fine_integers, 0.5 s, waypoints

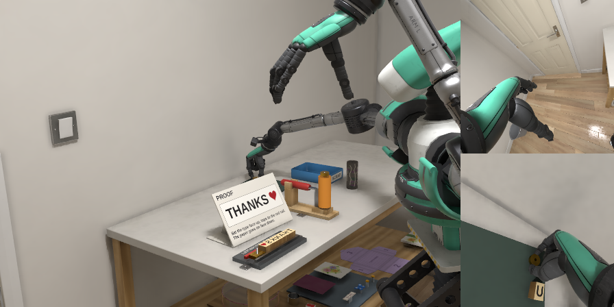R 475 -755 23, 0 0 -100, 70 -72 0, 12, tips 15 27 125, 15 65 126, 7 44 73, -10 41 65, -21 39 59. L 378 357 510, 1 0 -100, -100 0 -1, 96, tips 15 12 123, 21 -106 124, 4 -106 125, -13 -107 122, -28 -104 102. Base. Camera 479 1275 652, 4 -97 -25, -100 -3 -4
47527,-75500,2318,-29122,-11784,54,1203,1468,2737,12473,1537,6501,12564,660,4379,7317,-951,4052,6504,-2114,3877,5879,37822,35665,51046,-22158,22190,-64,9600,1511,1201,12308,2107,-10567,12423,399,-10621,12529,-1252,-10690,12154,-2812,-10440,10220,0,0,0

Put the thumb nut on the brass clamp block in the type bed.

47541,-75532,4097,-29113,-11786,72,0,1649,4650,11897,1815,4729,11976,667,4391,6710,-1043,4044,5925,-2000,3977,5479,37858,35599,51059,-22157,22189,-54,9600,1511,1200,12308,2107,-10566,12423,399,-10620,12530,-1251,-10690,12154,-2812,-10439,10220,4,2,0
